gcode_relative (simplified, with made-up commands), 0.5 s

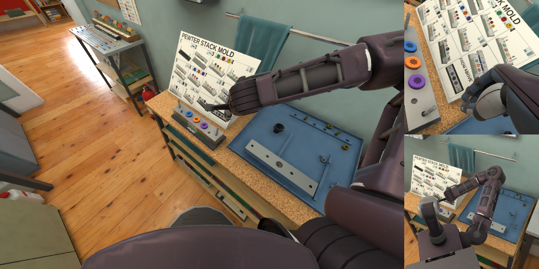R 450 -108 146, 3 0 -100, 99 -15 3, 2, tips 13 31 104, 20 46 106, 5 46 105, -8 36 48, -18 35 44. Base. Camera 123 -4 508, 57 -2 -82, -3 -100 0

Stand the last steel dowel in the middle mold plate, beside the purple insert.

G91 G1 X-1.8 Y53.8 Z-42.8 A-0.3 B-0.4 C2.6 S0.0
